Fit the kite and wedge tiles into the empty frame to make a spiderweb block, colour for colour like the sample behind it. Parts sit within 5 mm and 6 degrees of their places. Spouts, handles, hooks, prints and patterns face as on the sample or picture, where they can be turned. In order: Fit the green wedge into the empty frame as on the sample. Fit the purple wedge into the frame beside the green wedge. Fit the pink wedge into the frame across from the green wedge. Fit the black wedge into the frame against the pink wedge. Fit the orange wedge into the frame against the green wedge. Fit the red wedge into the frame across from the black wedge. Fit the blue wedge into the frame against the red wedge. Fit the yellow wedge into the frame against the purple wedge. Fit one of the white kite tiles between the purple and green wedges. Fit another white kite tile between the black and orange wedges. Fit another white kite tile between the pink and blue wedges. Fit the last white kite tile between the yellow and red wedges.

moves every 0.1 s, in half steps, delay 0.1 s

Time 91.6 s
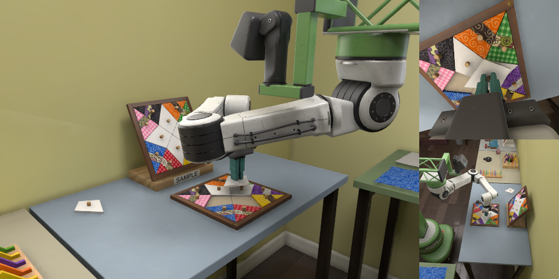C515 R520599496500600501583499556010e500543413

R445510426e527488415
R461520446500502500500
R478528469500502500500
R491520487
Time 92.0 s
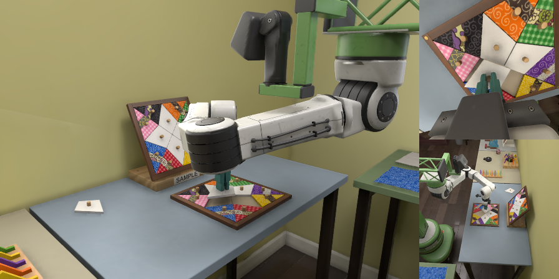C515 R510602482500600500584500554010e504543399

hold
hold
hold
R498508501
R498518501
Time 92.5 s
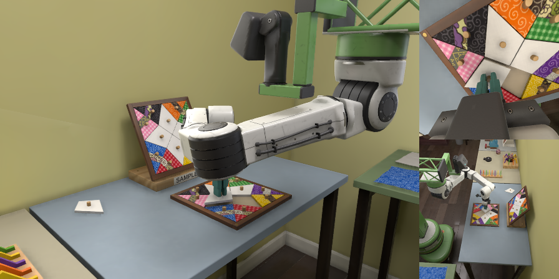C515 R509604481500600500584500553010e505544398

R500518503
R501512502
hold
hold
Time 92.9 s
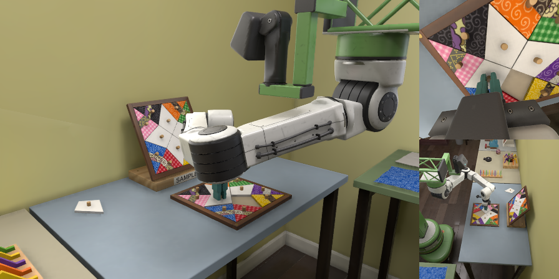C515 R509607481500600500584500553010e505546399

R500500500
hold
hold
R500500500500500500515
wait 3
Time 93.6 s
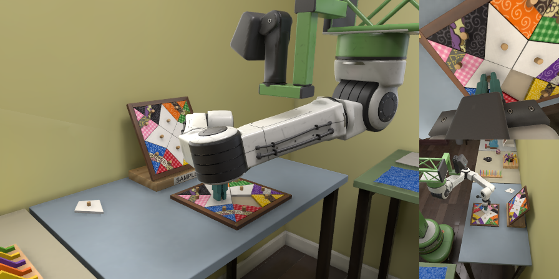C515 R509608481500600500585500553017e505546399

hold
hold
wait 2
R502484499
R502470499
